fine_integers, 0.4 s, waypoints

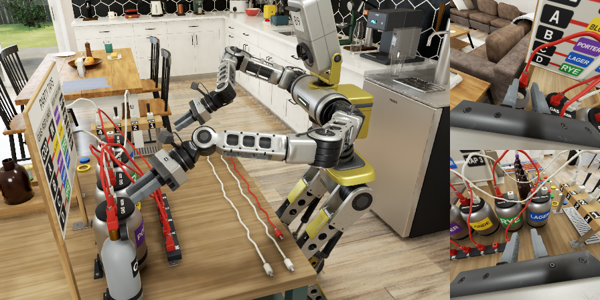R 571 -23 1029, 85 0 -53, 9 -99 14, 25. L 693 476 1071, 85 32 -43, 33 -94 -4, 25. Base. Camera 591 1204 1535, -14 -88 -45, -99 16 -2
57147,-2260,102859,26669,2305,14883,2521,69325,47567,107133,-24570,-3929,-15484,2531,0,0,0

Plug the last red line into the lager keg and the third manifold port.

51793,-8112,98499,26790,7837,10695,2521,57077,45194,110130,-26314,1798,-11592,2531,-2,5,2
